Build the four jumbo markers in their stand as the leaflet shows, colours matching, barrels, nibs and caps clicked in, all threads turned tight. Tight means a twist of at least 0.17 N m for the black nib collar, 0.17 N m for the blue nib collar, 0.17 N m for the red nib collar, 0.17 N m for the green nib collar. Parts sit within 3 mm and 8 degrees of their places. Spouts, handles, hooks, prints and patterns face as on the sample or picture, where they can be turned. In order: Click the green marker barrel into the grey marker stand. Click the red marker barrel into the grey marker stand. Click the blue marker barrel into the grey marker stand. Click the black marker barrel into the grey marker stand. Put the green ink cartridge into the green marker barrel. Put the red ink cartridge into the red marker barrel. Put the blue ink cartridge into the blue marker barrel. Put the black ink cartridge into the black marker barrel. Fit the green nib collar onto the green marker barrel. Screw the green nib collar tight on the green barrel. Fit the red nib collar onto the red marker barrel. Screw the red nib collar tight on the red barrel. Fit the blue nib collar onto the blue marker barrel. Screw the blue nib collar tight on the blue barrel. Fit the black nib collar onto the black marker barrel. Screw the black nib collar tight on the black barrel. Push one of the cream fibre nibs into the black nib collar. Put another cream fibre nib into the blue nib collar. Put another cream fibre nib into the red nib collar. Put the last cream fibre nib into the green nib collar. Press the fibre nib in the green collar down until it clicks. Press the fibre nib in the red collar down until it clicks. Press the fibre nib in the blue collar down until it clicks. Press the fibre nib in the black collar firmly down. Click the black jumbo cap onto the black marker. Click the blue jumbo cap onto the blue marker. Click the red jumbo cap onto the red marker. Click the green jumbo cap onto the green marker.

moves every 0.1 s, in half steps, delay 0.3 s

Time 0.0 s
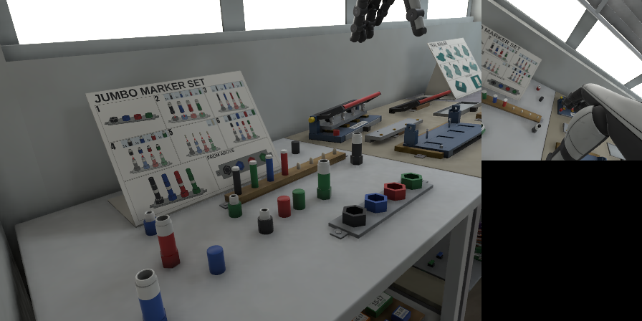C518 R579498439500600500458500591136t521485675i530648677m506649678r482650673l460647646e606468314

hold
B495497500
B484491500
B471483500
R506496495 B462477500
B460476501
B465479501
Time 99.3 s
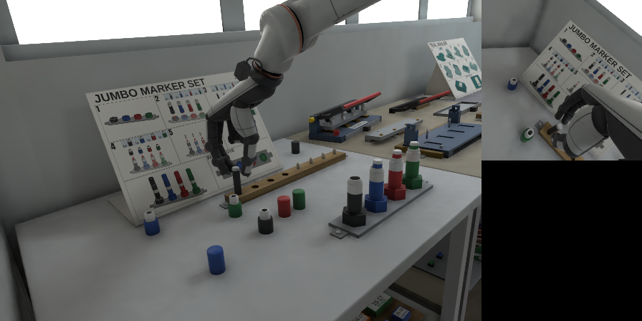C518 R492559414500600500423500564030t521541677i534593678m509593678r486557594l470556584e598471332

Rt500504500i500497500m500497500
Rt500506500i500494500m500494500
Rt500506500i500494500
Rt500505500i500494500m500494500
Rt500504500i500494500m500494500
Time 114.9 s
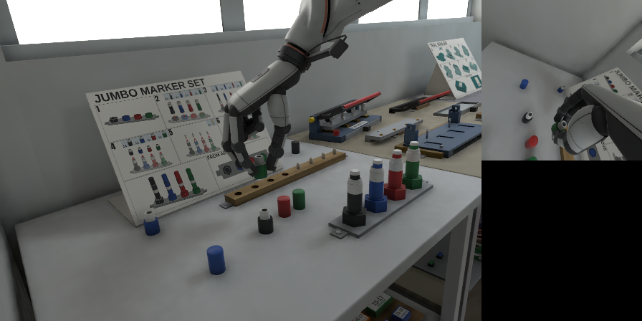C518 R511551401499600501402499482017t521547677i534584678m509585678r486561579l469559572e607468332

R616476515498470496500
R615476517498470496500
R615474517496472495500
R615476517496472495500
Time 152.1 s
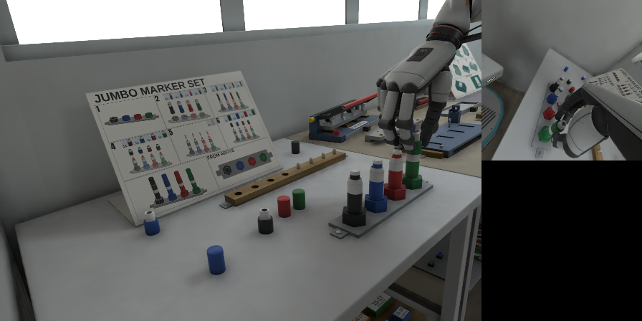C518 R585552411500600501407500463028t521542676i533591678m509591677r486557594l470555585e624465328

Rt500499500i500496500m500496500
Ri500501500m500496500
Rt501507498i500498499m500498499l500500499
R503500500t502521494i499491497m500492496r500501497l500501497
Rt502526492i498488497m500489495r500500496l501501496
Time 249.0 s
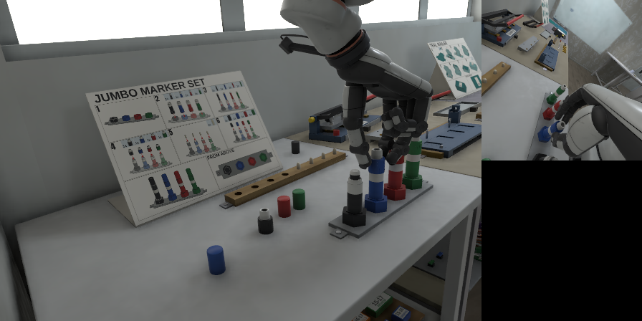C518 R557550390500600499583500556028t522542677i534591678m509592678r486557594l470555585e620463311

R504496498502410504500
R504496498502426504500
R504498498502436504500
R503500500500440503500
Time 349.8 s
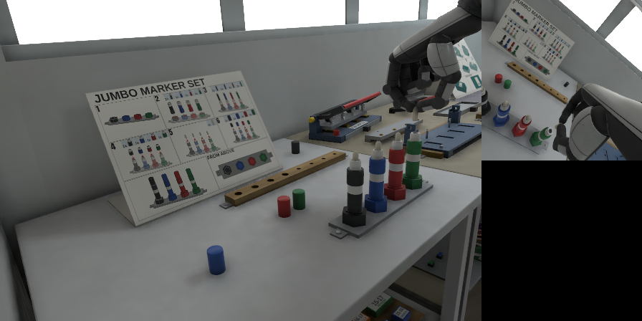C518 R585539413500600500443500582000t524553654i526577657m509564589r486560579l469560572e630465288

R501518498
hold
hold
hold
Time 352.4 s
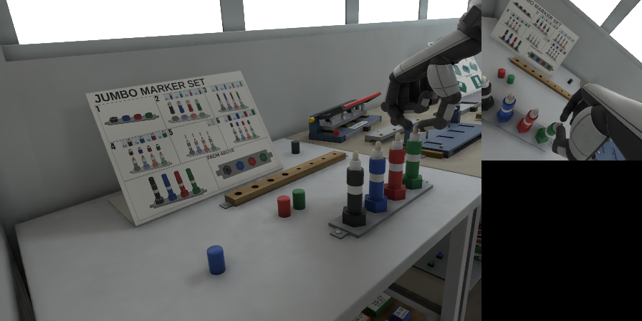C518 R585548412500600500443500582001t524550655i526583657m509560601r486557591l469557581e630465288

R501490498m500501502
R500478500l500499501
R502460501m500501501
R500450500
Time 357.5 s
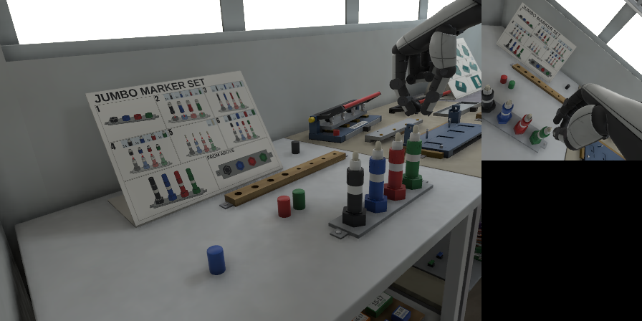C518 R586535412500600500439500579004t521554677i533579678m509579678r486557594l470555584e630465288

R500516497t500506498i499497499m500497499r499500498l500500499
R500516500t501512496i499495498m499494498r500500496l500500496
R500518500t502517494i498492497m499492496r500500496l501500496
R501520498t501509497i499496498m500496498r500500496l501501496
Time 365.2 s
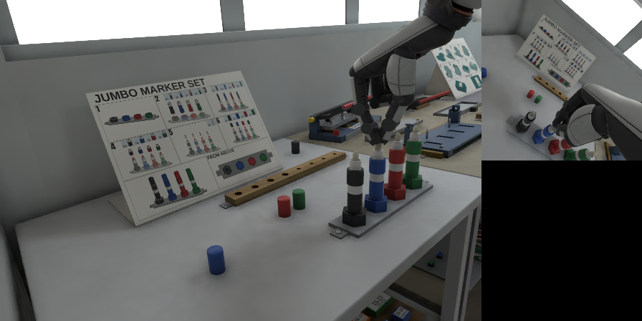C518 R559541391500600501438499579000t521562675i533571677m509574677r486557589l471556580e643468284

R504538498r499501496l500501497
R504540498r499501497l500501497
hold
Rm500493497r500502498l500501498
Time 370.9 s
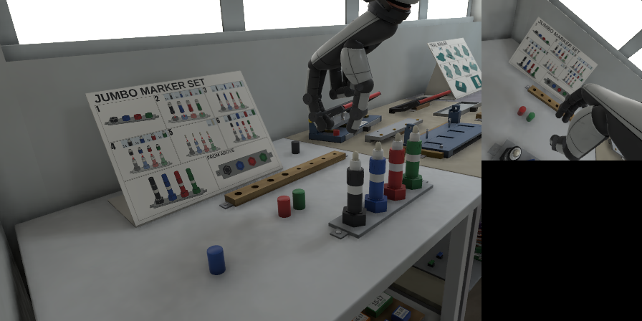C518 R543538409500600499438501578040t521535676i533597678m509597678r486557593l469556585e628463305

R490528616
R490528616503500502500
R490528616503498502500
R489528617
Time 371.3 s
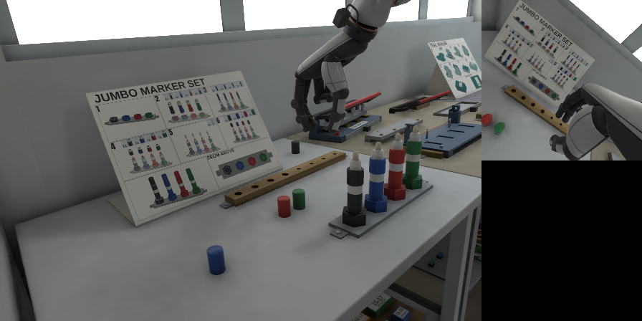C518 R541545435500600499437501578041t521535676i534598678m509597678r486557594l469556585e616465325

R489528614
R489528614
R490528613
R490528606
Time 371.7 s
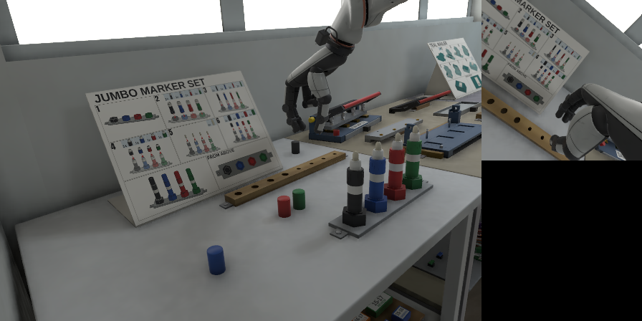C518 R539550458500600498436501577041t521535676i534598678m509597678r486557594l469556585e610471342

R493530592504500501500
R494526568
R494520541503500502500
R498510519
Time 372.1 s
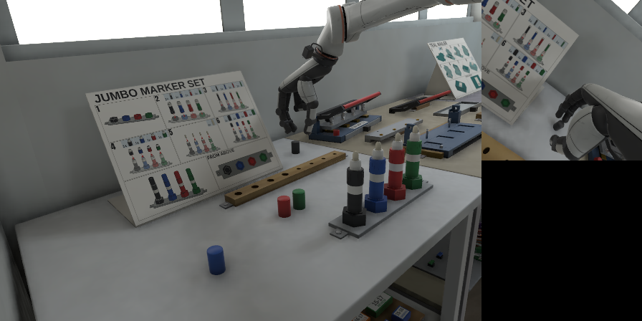C518 R536558484501600499436501577041t521535676i534598678m509597678r486557594l469556585e601491368

R501502506
R500498500
hold
hold
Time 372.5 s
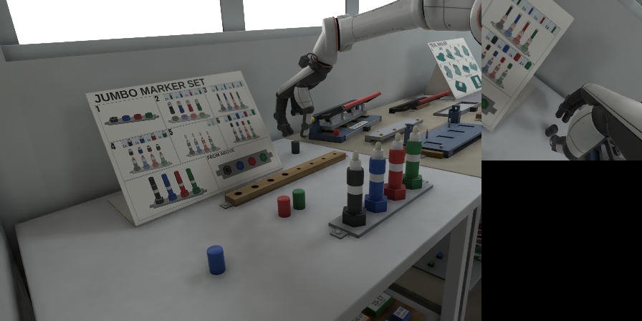C518 R536561490500600499436501577041t521535676i534598678m509597678r486557594l469556585e600497373

hold
hold
R501496498
hold
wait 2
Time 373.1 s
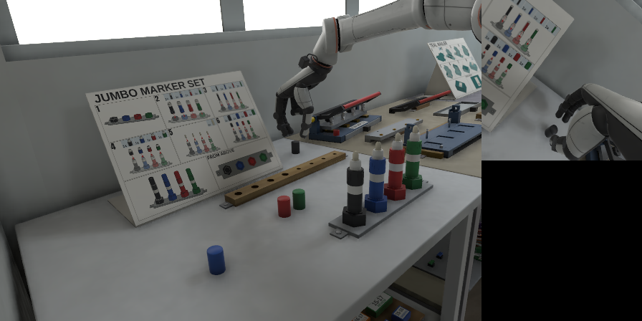C518 R536561491500600500436500577041t521535676i534598678m509597678r486557594l469556585e600496373

R501508498
R501520498
R501534498
R501540498
R502536497
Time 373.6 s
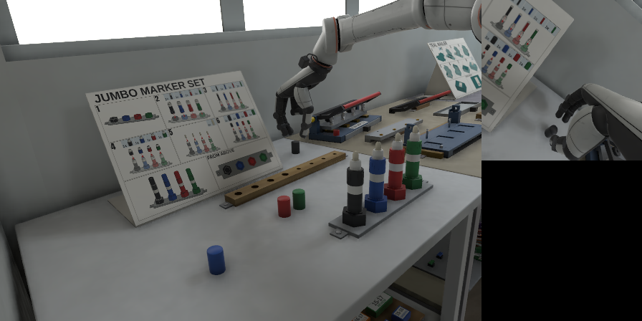C518 R536562491500600500436500577041t521535676i534598678m509597678r486557594l469556585e600497373

R501524498
R501510498
hold
hold
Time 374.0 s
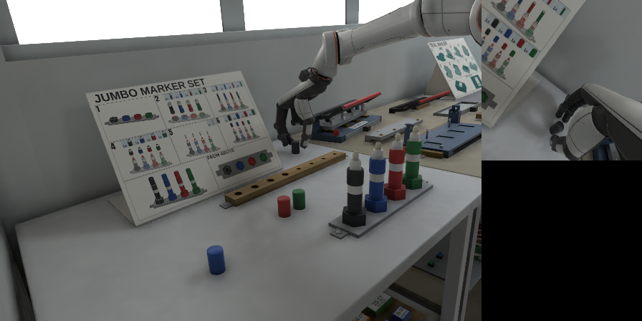C518 R536571490500600500436500577041t521535676i534598678m509597678r486557594l469556585e600497373

Rt500502500i500497500m500497500
Rt500504500i500495500m500495500
Rt500504500i500495500m500495500
Rt500504500i500495500m500495500
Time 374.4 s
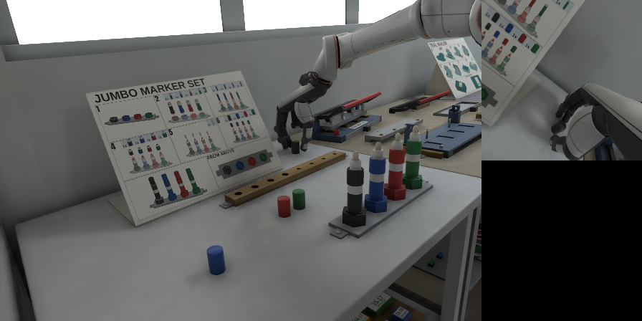C518 R535572490500600500436500577039t522536676i534597678m509597678r486557594l469556585e600497373

Rt500503500i500495500m500495500
Rt500503500i500495500m500495500
Rt500503500i500495500m500495500
Rt500504500i500495500m500495500
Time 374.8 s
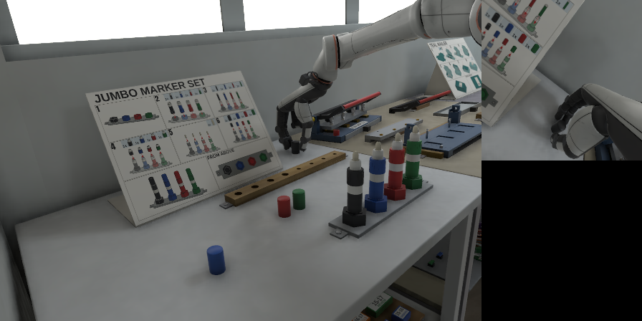C518 R535572490500600500436500577027t522541676i534590678m509590678r486557594l469556585e600497373

Rt499504500i500495500m500495500
Rt499504500i500494500m500494500
Rt500506499i500497499m500497499l501500499
Rt502520493i498492496m499492495r500500497l501500497
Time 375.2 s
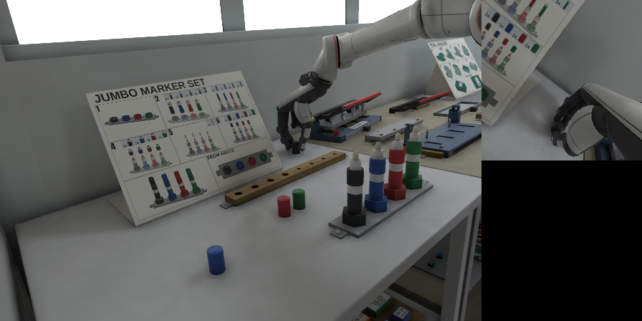C518 R535571490500600500436500577018t522544677i534584678m509584678r486557594l469556585e600497373

Rt504533488i497486494m499486492r500500496l501500496
Rt504536486i497483493m499483491r500500496l501501496
Ri497482493r500500496l501501496
Rr500500496l501501497
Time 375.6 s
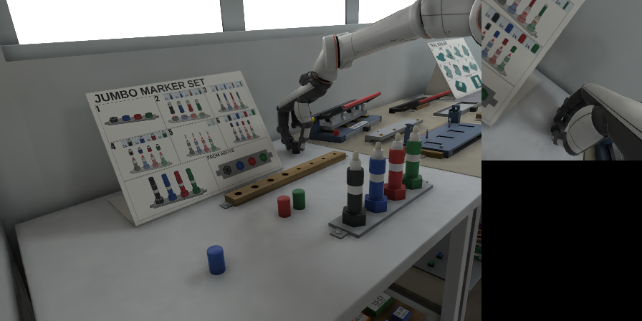C518 R535572490500600500436500577014t522547676i534583678m509582678r486557591l470556582e600497373

Rm498482492r500501496l500501497
Rr500501496l500501497
hold
R501496498r499501496l500501497
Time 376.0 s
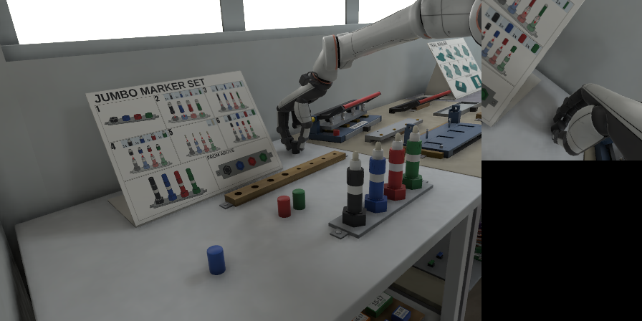C518 R535572490500600500436500577013t522547676i535582678m509582678r486557586l470557578e600497373

R501488498
R502476497
R503456492r500502498l500501498
R504440481
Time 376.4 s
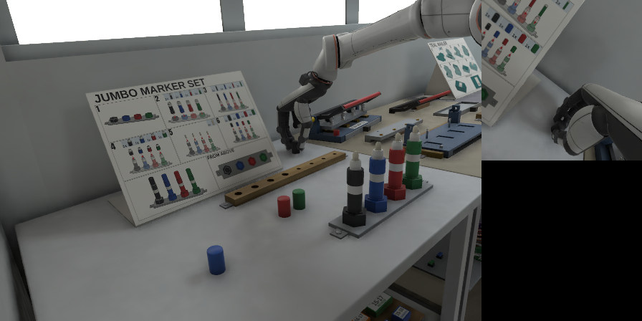C518 R535571490500600500436500577013t522547676i535582678m508581678r486558582l469558574e600497373

R505428454
R505428426
R508434406
R510448390
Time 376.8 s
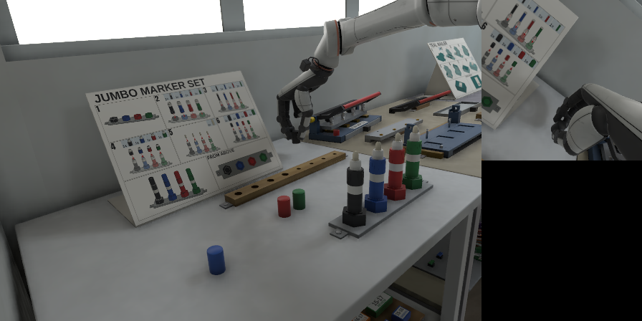C518 R536559486499600500436500577013t522547676i535582678m508582678r486560579l469560572e602491368

R510460384
R510464380
R512468378
R512470378
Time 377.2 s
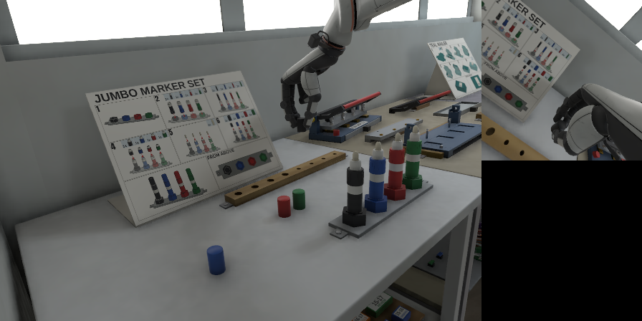C518 R538548466499600501436498577013t522547676i535582678m508581678r486560579l469560572e606478353

R510472380i495481493r499501500
R512472381
R512470378
R512468378
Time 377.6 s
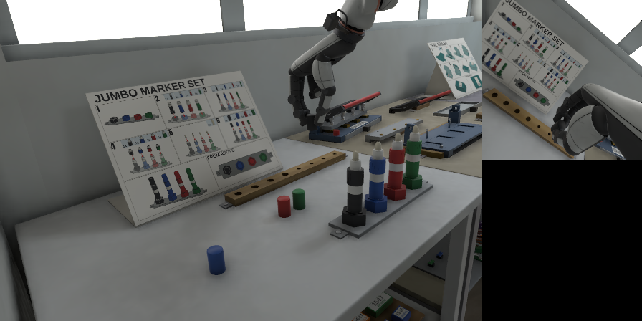C518 R540541437499600502436498577013t522547676i534582678m508581678r486560579l469560572e617465325

R510470380
R510472380
R510476384
R511478393
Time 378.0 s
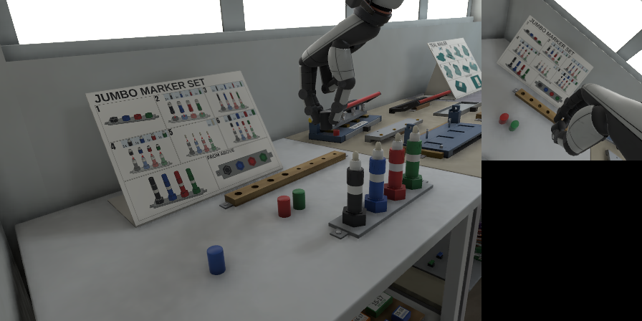C518 R542534411499600502436498577013t522547676i533582678m507581678r485561579l469560572e629463304

R509484409
R507490428
R505500451
R503504472
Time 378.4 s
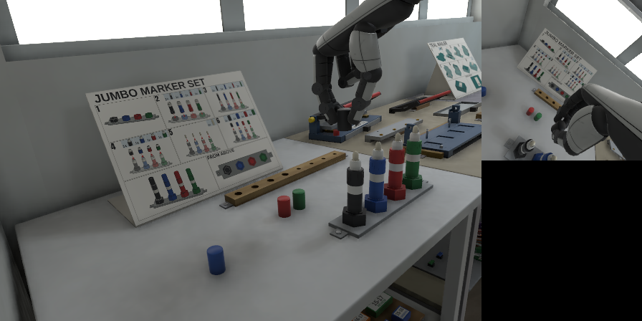C518 R544530388499600502436498577013t522547676i533582678m507581678r485561579l469560572e642466291

R501506488
Rt502534487m500484492
hold
hold
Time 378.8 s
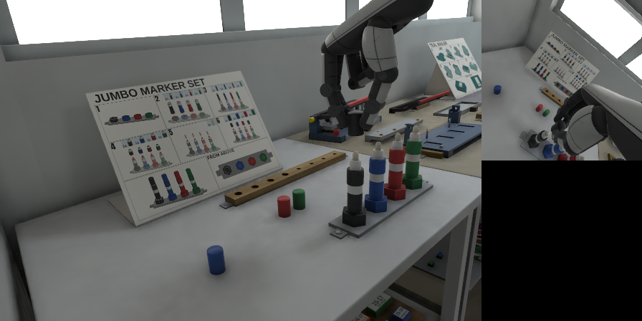C518 R545530380499600501436499577013t522547676i533582678m507581678r485561579l469560572e647467289

hold
hold
hold
R502500501
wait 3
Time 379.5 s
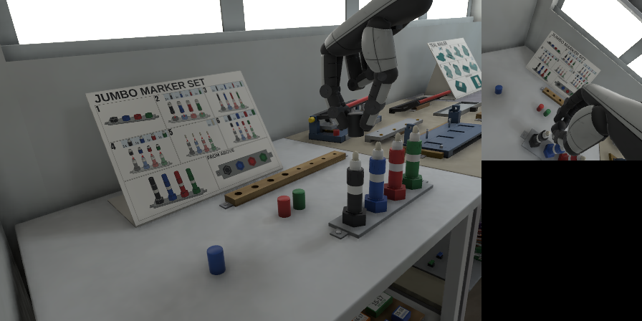C518 R544530380499600500436500577013t521547676i533582678m508582678r485561579l469560572e647467289

R501508498
R501520496502500501500
R501534496
R502542494500500503500
R501538496
R501526498
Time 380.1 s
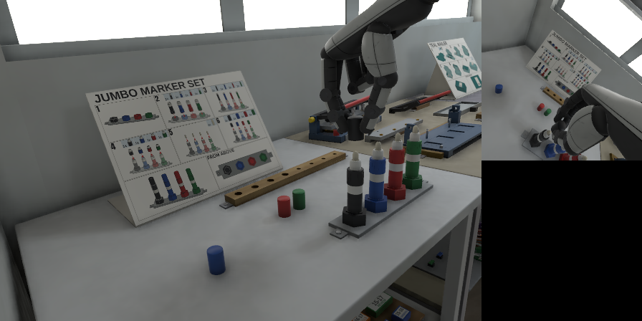C518 R544533380499600500436499577013t521547676i533582678m508582678r485561579l469560572e647467289

R503518500
R502512501
R502506501
hold
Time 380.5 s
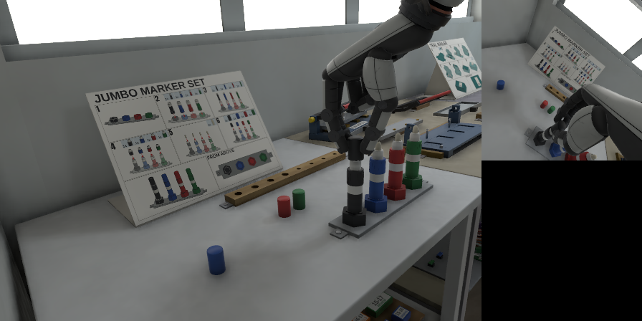C518 R544541379498600501436498577013t521547676i533582678m508582678r485561579l469560572e648468289

hold
R501506498
R501514498
R503518500
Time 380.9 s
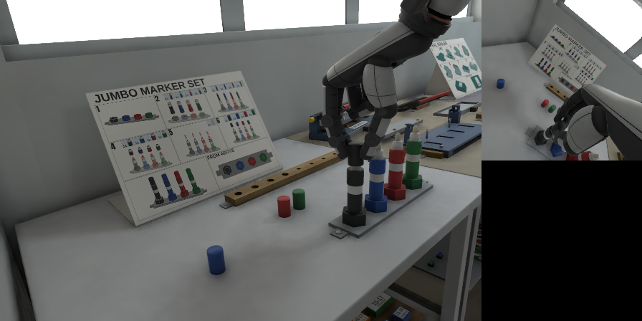C518 R544543379498600500436498577013t521547676i533582678m508582678r485561579l469560572e647467289

R503520500
R503522500
R503530500
R504536498t504535486i497482493
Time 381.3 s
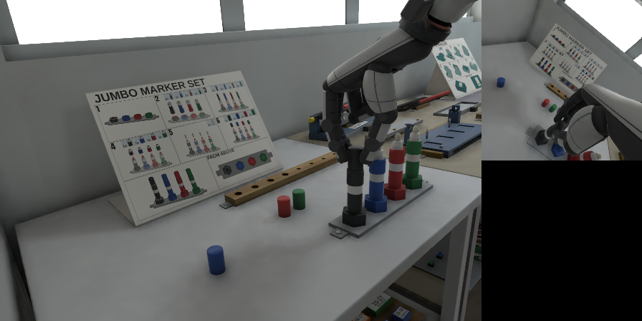C518 R544545379497600501436498577013t521547676i533582678m508581678r485561579l469560572e647467289

R504540498
R504542498
hold
hold
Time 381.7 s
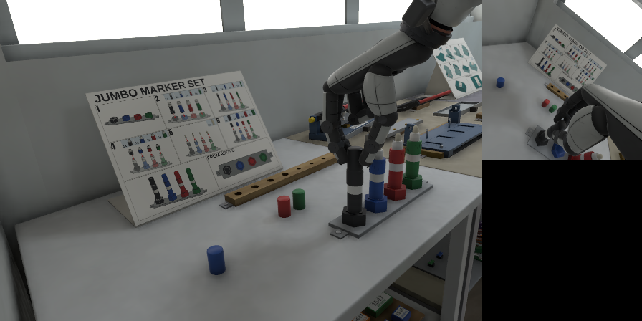C518 R544545379497600502436496577013t521547676i533582678m508581677r485561579l469560572e647467289

R504528498
R503516500
R502508501
R503502500
R503500500
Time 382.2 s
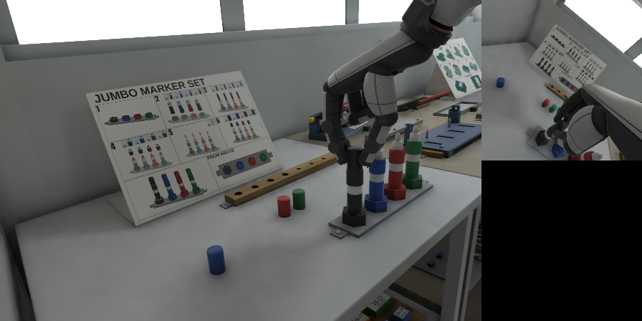C518 R544545379497600501436497577013t521547676i534582678m508581677r485561579l469560572e647467289

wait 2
Rt502518495i498491497m500491496
Rt499500500i500499500m500499500
Rt500499500i500501500m500501500
Rt500499500i500502500m500502500
